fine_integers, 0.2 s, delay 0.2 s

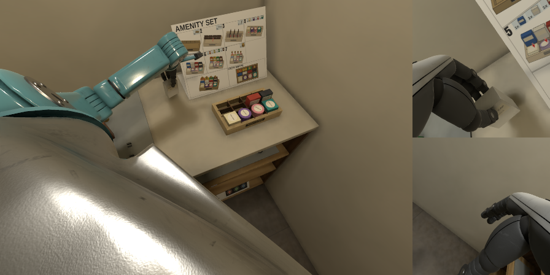R 138 -320 732, 0 0 -100, 88 -48 0, 96, tips 15 -12 123, 21 106 124, 4 106 125. L 427 524 977, 0 1 -100, -23 -97 -1, 21, tips 16 -27 124, 24 -64 126, 6 -63 125. Base. Head 40 58. Camera 86 44 1469, 40 34 -85, 65 -76 0
13809,-32035,73162,-27012,-16040,82,9600,1504,-1204,12307,2121,10565,12424,405,10633,12532,42682,52436,97744,-31097,3642,42,2149,1646,-2713,12412,2393,-6382,12573,580,-6341,12494,0,0,0,7016,10159

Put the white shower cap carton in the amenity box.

13826,-32034,73169,-27008,-16039,71,9600,1500,-1198,12309,2123,10560,12426,403,10630,12534,47900,43263,98228,-30884,5447,7,663,1819,-4431,11926,2254,-5416,12276,563,-5698,12234,0,-10,2,6994,10155
